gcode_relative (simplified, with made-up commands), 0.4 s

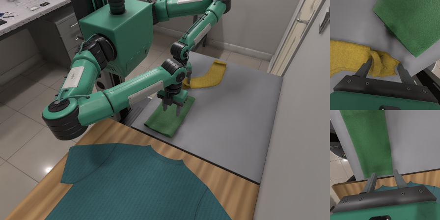R 469 -255 882, -1 0 -100, 100 0 -1, 50. L 385 38 776, 7 5 -100, -81 -58 -8, 76. Base. Camera 710 -770 1531, -31 58 -75, 89 47 0

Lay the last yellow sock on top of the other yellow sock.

T1 G91 G1 X0.0 Y0.2 Z0.1
T2 G91 G1 X1.9 Y1.3 Z3.1 A0.1 B-0.2 C-0.1 S72.4
